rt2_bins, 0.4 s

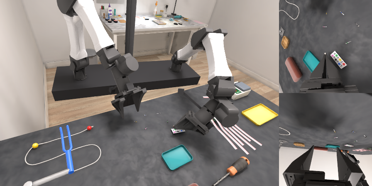R 388 -98 74, 70 23 -67, -32 95 0, 73. L 492 76 56, 4 -57 -82, -72 56 -42, 1. Camera 815 -232 548, -72 28 -63, 29 95 9

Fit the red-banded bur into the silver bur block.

0 128 128 128 128 128 128 7 126 146 125 131 164 175 255
